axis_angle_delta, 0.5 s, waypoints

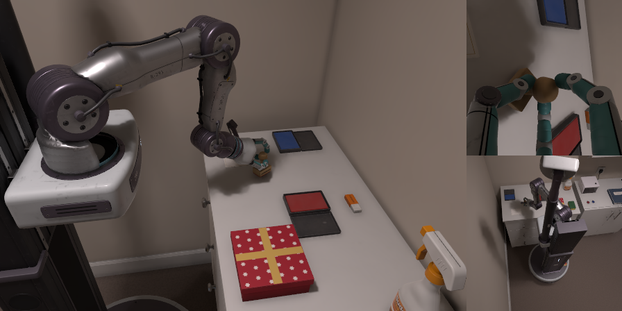R 456 231 867, 70 40 -59, 69 -60 40, 22, tips 0 -17 123, 17 10 123, -14 8 123. Camera 251 -542 1456, 12 80 -59, 99 -15 0

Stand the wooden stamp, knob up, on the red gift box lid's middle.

position: 0.0 0.0 5.6; rotation: -0.96 0.04 0.27 0.1; gripper: 0.7; thumb: 0.0 0.7 -0.3; index: -1.1 -0.7 -0.5; middle: 0.9 -0.5 -0.5
